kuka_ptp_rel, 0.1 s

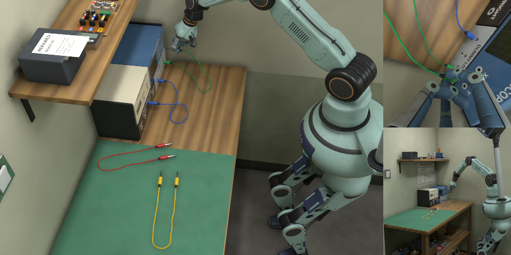R joints 47 48 72 26 39 -48, 488 -481 129, 34 -10 -94, 90 -25 35, 18, tips 0 28 102, 10 -1 141, -13 2 143. Torso joints 278. Base. Camera 537 906 1211, -4 -66 -75, -100 9 -2

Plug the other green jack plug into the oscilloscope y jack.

PTP_REL {A1 -0.07, A2 -0.02, A3 0.11, A4 0.02, A5 -0.12, A6 0.02}
GRIP(14.0)
